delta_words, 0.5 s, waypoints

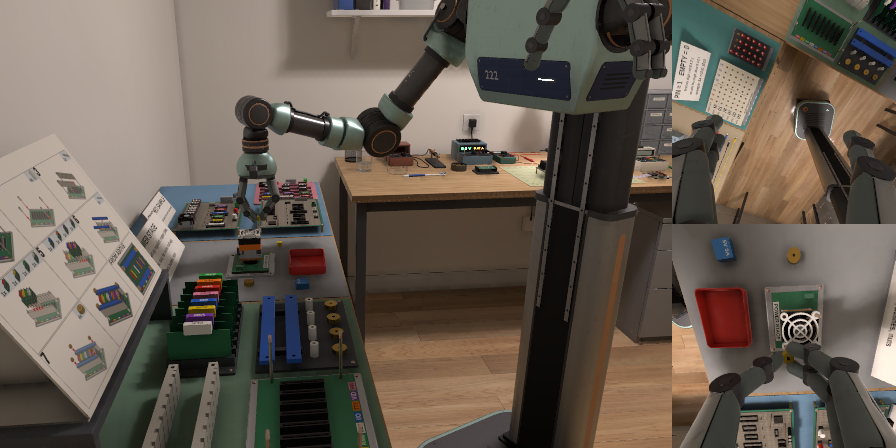R -182 403 1230, 0 100 0, -100 0 -10, 2, tips 0 -9 146, 12 11 147, -12 10 147. L 271 31 625, 0 100 0, -48 0 88, 126, tips 0 75 145, 12 -74 147, -12 -74 147. Base. Camera 526, 0 33 94, 100 0 0

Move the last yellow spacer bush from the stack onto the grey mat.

R right 32 down 1 away 62 tipaway 0 close 2t500504499i500497499m500496499 L right 0 tipaway 0 B500500500
